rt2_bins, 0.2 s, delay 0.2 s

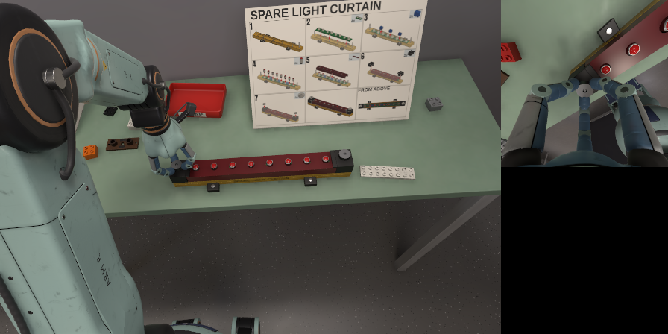R 398 16 69, 0 0 -100, -94 -34 0, 20, tips 0 -18 146, 16 9 146, -16 9 146. Base. Camera -29 -196 722, 53 5 -85, -3 -100 -7

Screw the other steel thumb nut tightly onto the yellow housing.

0 128 128 128 128 128 141 204 128 125 128 130 129 128 126 129 128 128 128 128
